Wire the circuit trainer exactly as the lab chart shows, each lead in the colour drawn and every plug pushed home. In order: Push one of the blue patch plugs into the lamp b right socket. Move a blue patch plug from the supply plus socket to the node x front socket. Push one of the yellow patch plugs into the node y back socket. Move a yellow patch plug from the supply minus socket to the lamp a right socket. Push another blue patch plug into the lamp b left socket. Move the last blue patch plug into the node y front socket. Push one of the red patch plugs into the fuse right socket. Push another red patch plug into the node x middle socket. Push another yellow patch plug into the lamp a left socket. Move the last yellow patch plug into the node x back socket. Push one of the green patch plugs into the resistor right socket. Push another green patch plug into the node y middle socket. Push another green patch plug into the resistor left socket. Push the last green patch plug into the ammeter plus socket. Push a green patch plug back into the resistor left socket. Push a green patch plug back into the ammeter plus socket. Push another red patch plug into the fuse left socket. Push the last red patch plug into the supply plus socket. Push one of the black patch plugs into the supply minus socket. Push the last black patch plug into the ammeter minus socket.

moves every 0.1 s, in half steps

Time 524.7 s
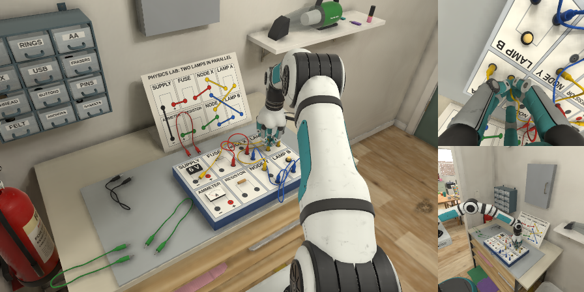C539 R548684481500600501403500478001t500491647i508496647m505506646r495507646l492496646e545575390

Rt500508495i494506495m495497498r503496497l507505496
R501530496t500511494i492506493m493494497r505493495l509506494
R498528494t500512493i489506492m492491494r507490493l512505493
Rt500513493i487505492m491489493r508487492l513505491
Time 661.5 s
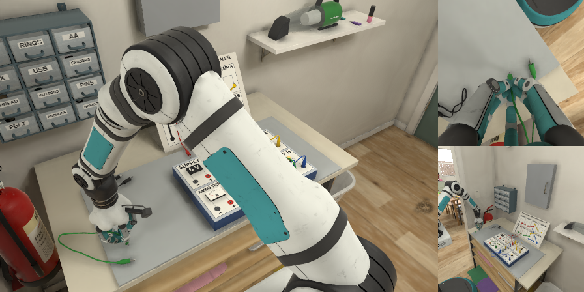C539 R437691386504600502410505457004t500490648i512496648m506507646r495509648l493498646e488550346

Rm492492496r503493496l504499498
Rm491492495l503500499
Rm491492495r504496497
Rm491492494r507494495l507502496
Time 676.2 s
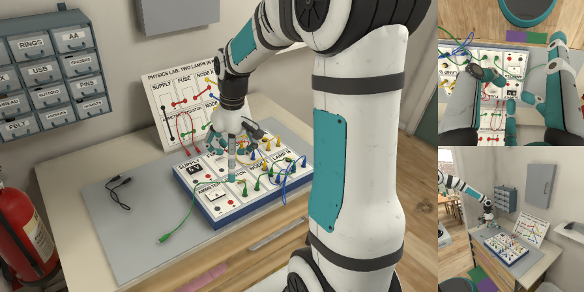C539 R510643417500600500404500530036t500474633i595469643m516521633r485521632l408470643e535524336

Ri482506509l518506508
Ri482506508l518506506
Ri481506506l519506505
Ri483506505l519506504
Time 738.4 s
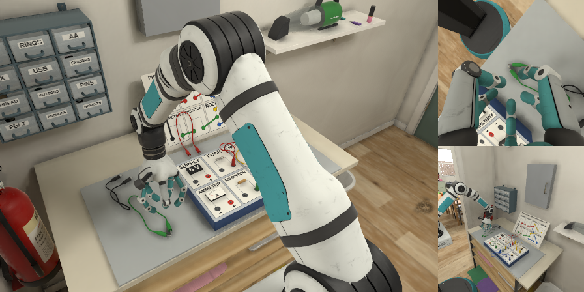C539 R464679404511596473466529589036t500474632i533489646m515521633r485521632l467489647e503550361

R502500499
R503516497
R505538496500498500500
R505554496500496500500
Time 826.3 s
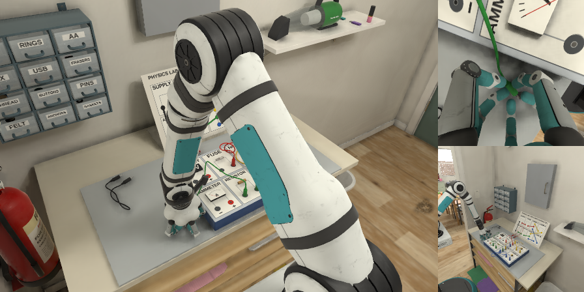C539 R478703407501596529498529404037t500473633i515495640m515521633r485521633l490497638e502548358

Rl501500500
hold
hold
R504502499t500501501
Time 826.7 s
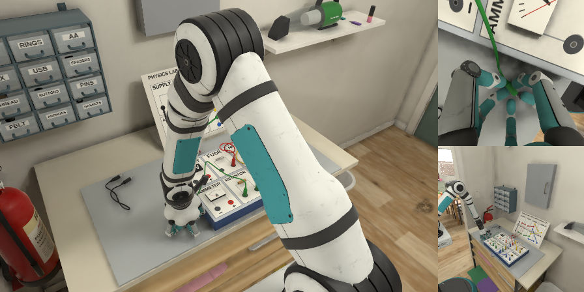C539 R478702407501596529498529404037t500473633i515495641m515521633r485521633l490497639e502548358

R504504499t500500499
R502506499t500500499
Rt500500499
Ri500501501
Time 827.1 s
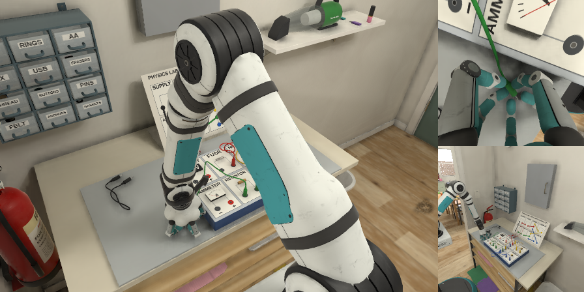C539 R478703407501596529498529404037t500474632i514495640m515521633r485521633l489496639e502549359

hold
hold
hold
Ri501501501
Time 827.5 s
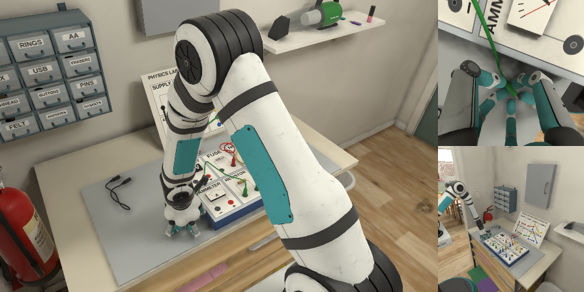C539 R478703407501596529498529404037t500473632i514495640m515521633r485521633l489496639e502549359

R502498499500500500500
Rl502501499
Ri500500501
hold
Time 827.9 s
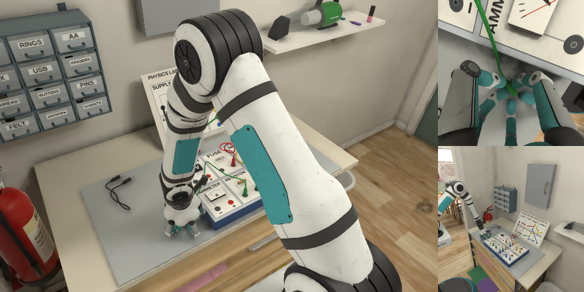C539 R478703407502596529498529404037t500473632i515495641m515521633r485521633l490497639e502548358

Rl502500499
hold
hold
R504504499
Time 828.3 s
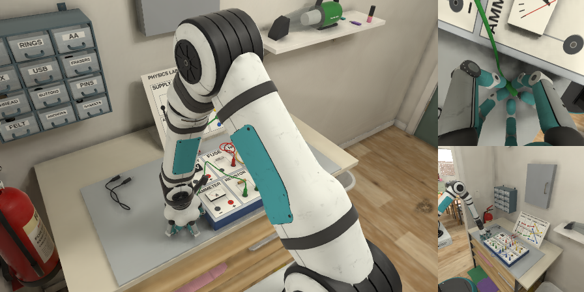C539 R478703407502596529498530404037t500473632i515495641m515521633r485521633l490497639e502548358

R504508499499500502500
hold
Ri501501502
Ri502501502
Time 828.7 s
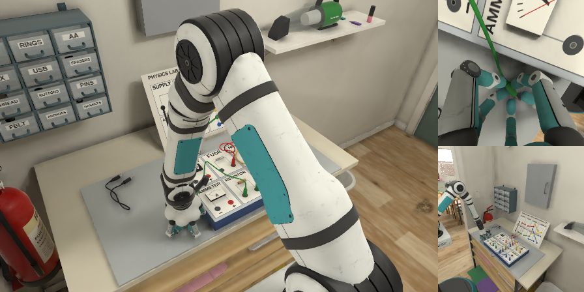C539 R478703407501596529498529404037t500473632i514495640m515521633r485521633l489496639e502549359

R501506498501502502500
hold
Ri503501502
Ri494503500l506502499
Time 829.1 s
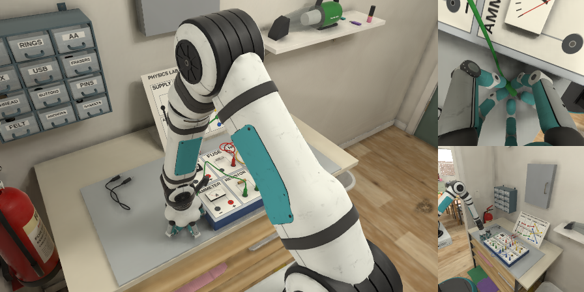C539 R478703407501595530497530405036t500473632i514494640m515521633r485521633l489496639e502549359

Ri490504497l511504494
R502506499
Ri491504496
hold
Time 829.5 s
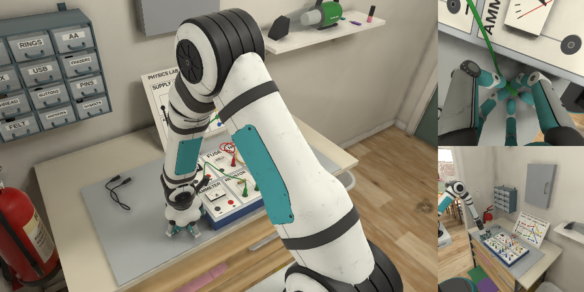C539 R478703407501595530497530405037t500473632i513495640m515521633r485521633l490498639e502548359

Ri492504497l510501494
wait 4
R498494499
R492480494i493505497
R477476486i492505496l509500495
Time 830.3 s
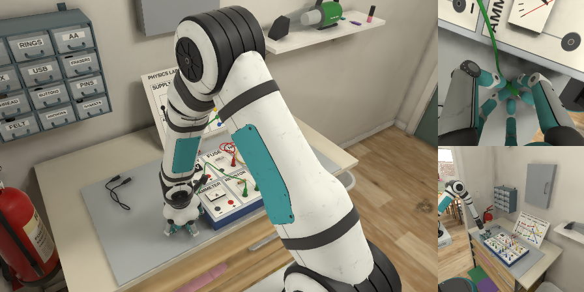C539 R477700406501596529497529404037t500473632i515497642m515521633r485521633l492499639e502547357

R464482475i491503496l508499496
R458496470l507498496
R461506473i490502496
R476516482i490503496l506499497
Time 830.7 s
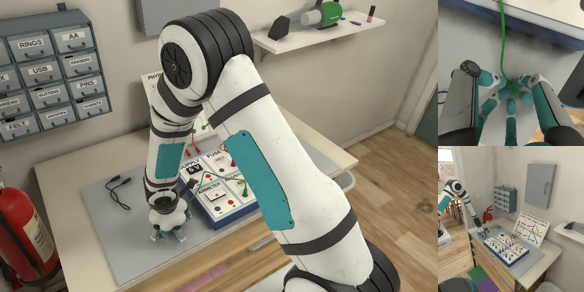C539 R468700400501596530497530405037t500473632i515498644m515521633r485521633l493498639e498547353

R493520491i490503496l505500497
R501514498
hold
hold
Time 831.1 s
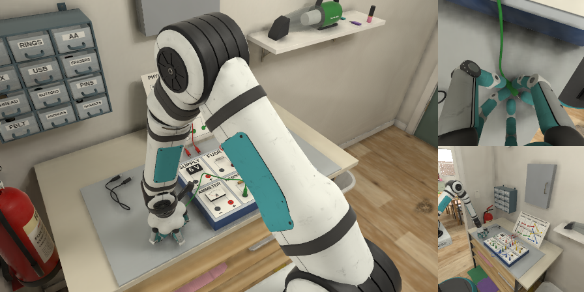C539 R468702400501596530497530405037t500473632i514497643m515521633r485521633l491498639e496548353

hold
Rl507499496
Ri507498500l492498500
Ri507497500l493497500
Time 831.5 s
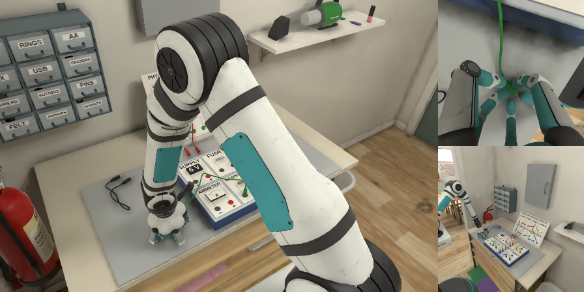C539 R468702400501596530497530405037t500473632i515496642m515521633r485521633l489497639e496548353

Ri507497500l493497500
Ri507497499l493497499
Ri508498499l492498499
Ri508498499l492498500
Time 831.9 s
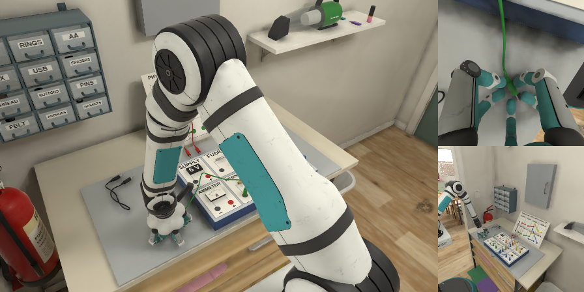C539 R467703400501596529497529404037t500473632i521494640m515521633r485521633l480494638e496549354

Ri508498499l490497502
Ri511497502l489496502
Ri512496503l489496502
Ri507497504l492497504
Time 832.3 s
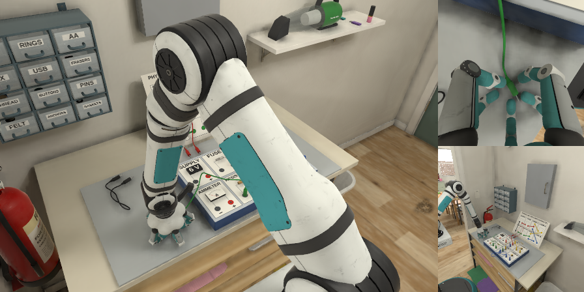C539 R467703400500596529497529404036t500473632i531491641m515521633r485521633l468490640e496549354

Ri502498504l497499504
Ri497499503l499499503
Ri496499503l499499503
R502492499l499499503
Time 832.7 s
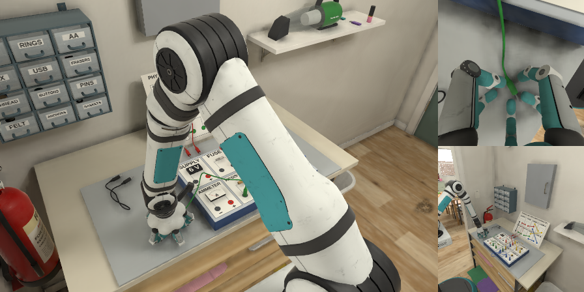C539 R468702400501596529497529404037t500473632i530491644m515521633r485521633l466489644e496549353

R501474502i499499503
R499458502i504499503
R500454500i504499502l501500500
R501468498l502501500
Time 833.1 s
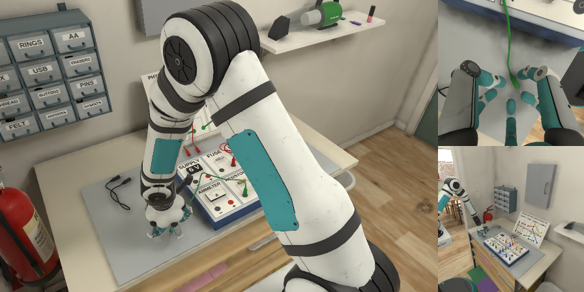C539 R467694400500596529497529404037t500473632i532489647m515521633r485521633l465489646e499544350

R502486499i502500500
R502496499
Rl501500501
hold
R504494499
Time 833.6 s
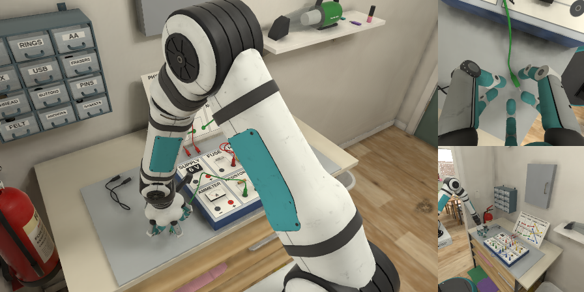C539 R467694400500596529497529404037t500473632i533489647m515521633r485521633l467489647e500543349

R504490499
R504492499
R504496499
hold
hold
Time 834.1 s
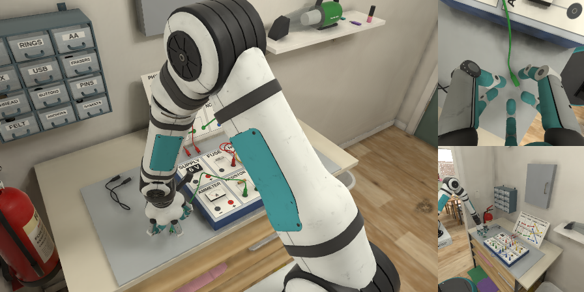C539 R467692400500596529497529404037t500473632i533489647m515521633r485521633l467489647e501542349

R502486501495522505500
R504474505491546513500
R505474505489566520500
R505482505485580521500
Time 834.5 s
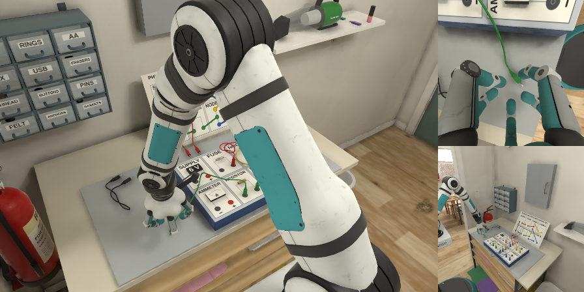C539 R468689400500597524467523409037t500473632i533489647m515521633r485521633l467489647e504540348

R503486503484586519500
R503490503484586517500
R503490503483586515500
R505490503483586513500
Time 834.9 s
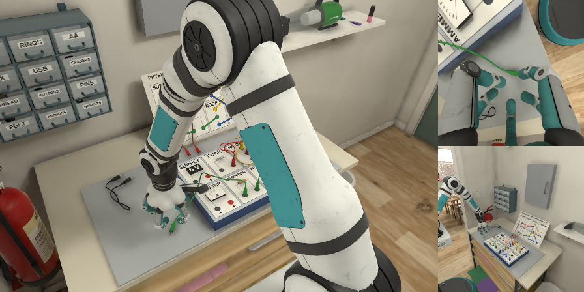C539 R468687401499599512416506446037t500473632i533489647m515521633r485521633l467489647e506540350

R504492505484586511500
R504498507483586507500
R504502507483586505500
R505504505482586503500
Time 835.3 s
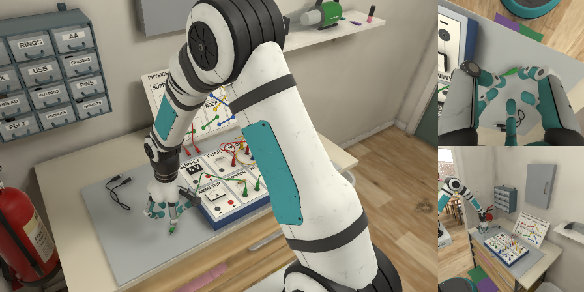C539 R468686402498600501400498508037t500473632i533489647m515521633r485521633l467489647e507541354

R505506503483586498500
R503506503482586497500
R503508503482586495500
R503508503481586493500
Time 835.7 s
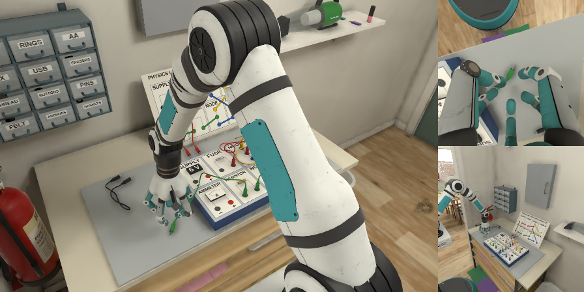C539 R468688402497599489425505566037t500473632i533489647m515521633r485521633l467489647e507545358

R505510503481584491500
R504510501482584488500
R502510501481586484500
R503512503481582483500
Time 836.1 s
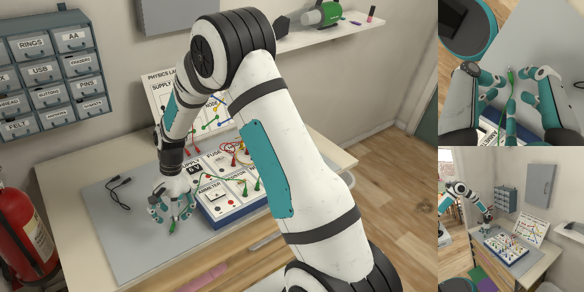C539 R469690403496597478480521596037t500473632i533489647m515521633r485521633l467489647e507550363

R505522505486564485500
R505526503491542490500
R502518501495522495500
hold
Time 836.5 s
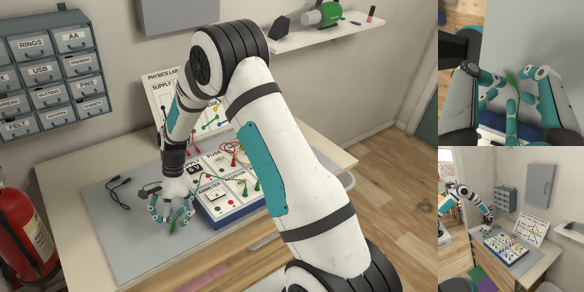C539 R469695403495596471516529594037t500473632i533489647m515521633r485521633l467489647e506555368

hold
hold
R501502498
R499504498500498500500
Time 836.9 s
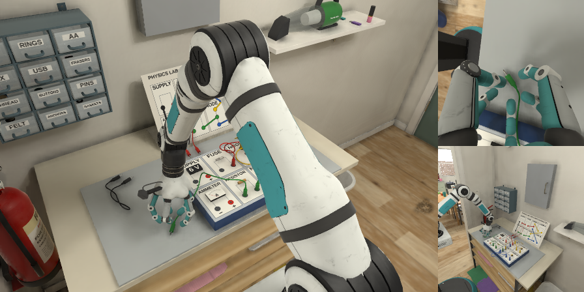C539 R469695403495596471516529594037t500473632i533489647m515521633r485521633l467489647e506555368

R499504498
hold
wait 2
Ri498501500l502501500
Rl503501500
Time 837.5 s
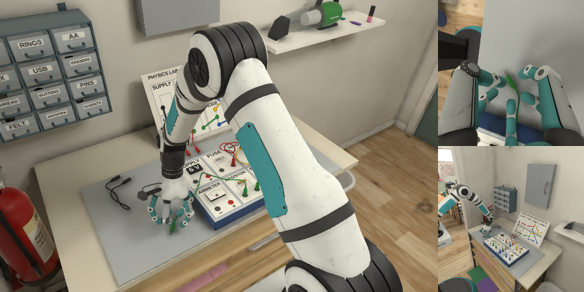C539 R469696403495596471515529594037t500473632i533489647m515521633r485521633l467489647e505556368

Ri496501499l504501499
Ri496501499l504501499
Ri496501499l504501499
Ri496501499l504501499
Ri496501499l504501499
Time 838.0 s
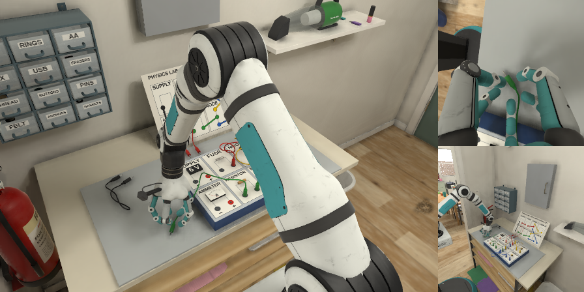C539 R469696403495596471515529594037t500473632i528491646m515521633r485521633l473491646e505556368

Ri496501499l504501499
Ri496501498l504501498
Ri496501498l504501498
Ri496501498l504502498
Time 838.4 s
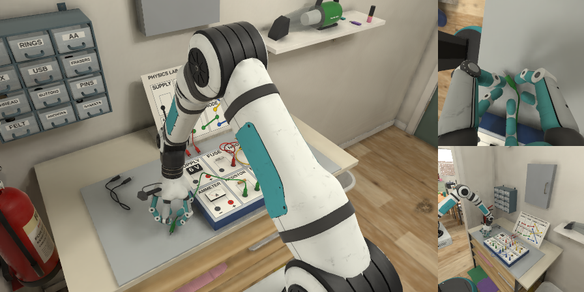C539 R469696403495596471515529594037t500473632i523492644m515521633r485521633l478492644e505556368

Ri496501498l504502498
Ri497501499
R504508499i497501499l503501499
R504516499i498501499l503501499
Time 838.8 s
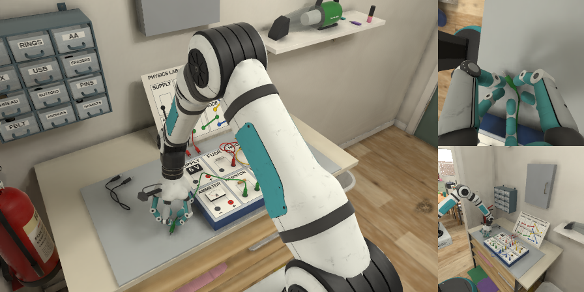C539 R469697403495596471515529594037t500473632i519493642m515521633r485521633l481494642e505556368

R502520499i497501499l503501499
R500518500l503501498
R502514499i498501499l503501498
R502508499i498501499
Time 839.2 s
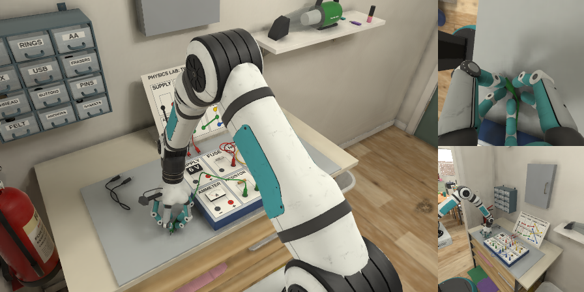C539 R469701403495596471515529594037t500473632i517494641m515521633r485521633l485495640e504559370

R502504499i498501499l502501499
Ri498501499
Ri498501499l502500499
R502500499i498501499l502500499
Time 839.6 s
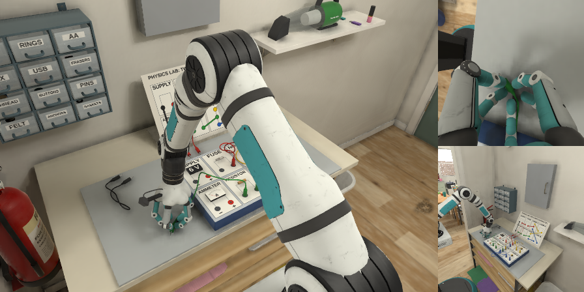C539 R469702403495596471515529594037t500473632i515495640m515521633r485521633l486496640e504559370

hold
Ri498501499l502501500
R502500499l501501500
Ri498500499
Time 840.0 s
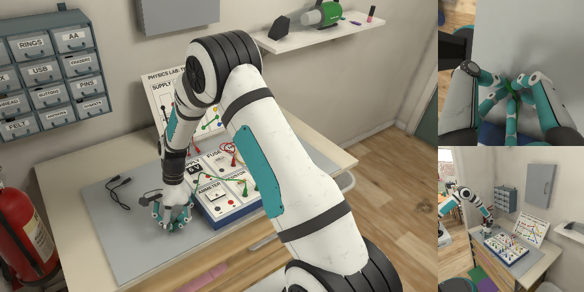C539 R469702403495596471515529594037t500473632i513496639m515521633r485521633l487496640e504560370

hold
R502500499i498500500
Ri498501500
hold
Ri498501499
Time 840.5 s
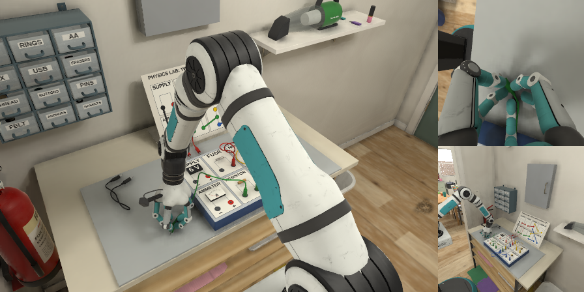C539 R469702403495596471515529594037t500473632i511496639m515521633r485521633l487496639e504560370

Ri498501498
Ri497501498
hold
Ri489503494
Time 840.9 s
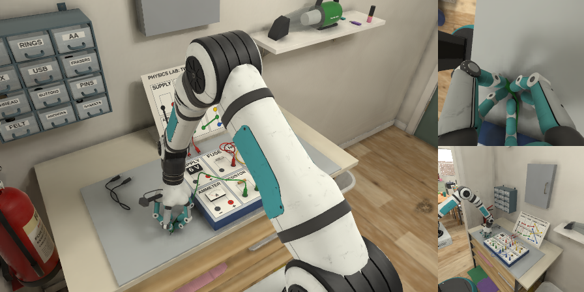C539 R469702403495596471515529594037t500473632i510497638m515521633r485521633l487496640e504560370

R502502499
R502506499i490503495l502500499
Ri493503496l505500498
R503506497i494503497
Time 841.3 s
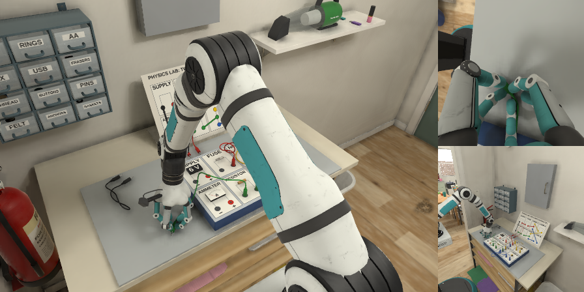C539 R468702403495596471515529594037t500473632i506498638m515521633r485521633l484496641e504560371

Rl506500497
hold
hold
Ri488504492l509502499
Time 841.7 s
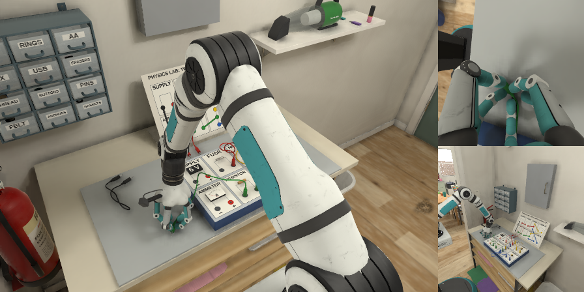C539 R468703403495596471515529594037t500473632i507498638m515521633r485521633l485496640e503560371

R504504499l509502498
Rl510502498
Ri487503491
hold
Ri487503490l509502496
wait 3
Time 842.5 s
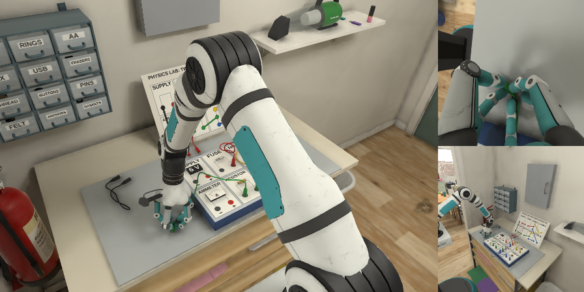C539 R469702403495596471515529594037t500473632i507498639m515521633r485521633l486496641e504560371

R501494498
R501478496500502500500
R491466490500508500500
R479460483500512500500i488502491l510499495
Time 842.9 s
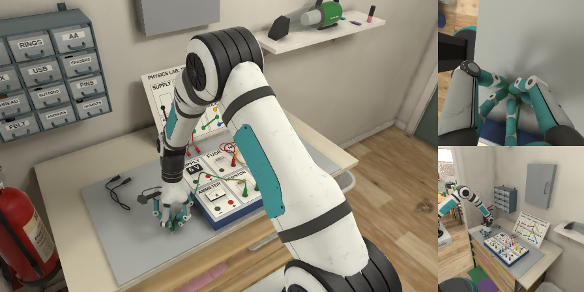C539 R468700403495596471517529594037t500473632i506499638m515521633r485521633l485499642e504557369

R471466477500514500500l511499495
R467470478500514500500
R471476479500512500500i489502491
R477482484501508502500
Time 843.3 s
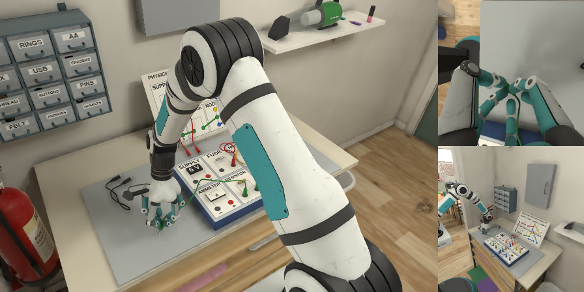C539 R461692398492596472527529592037t500473632i506499638m515521633r485521633l485499643e503553364

R489490491
hold
hold
R502498499
hold
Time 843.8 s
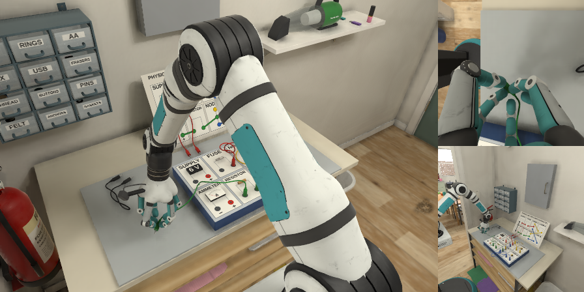C539 R459691397491596472528529591037t500473632i506499638m515521633r485521633l484499643e503552363

R499500498
R495510497500496500500
R488524495500490500500
R484534494500486500500
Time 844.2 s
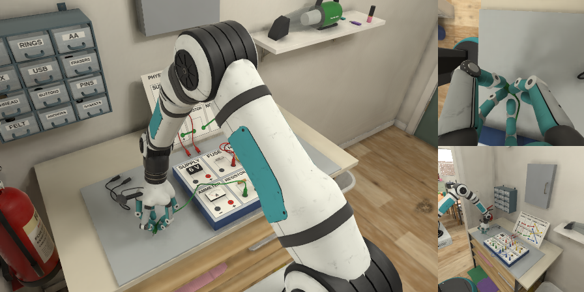C539 R457695396493596472524529593037t500473632i506499638m515521633r485521633l484499643e501554363

R486536494500486500500
R493530496500490500500
R499524498
R502512499
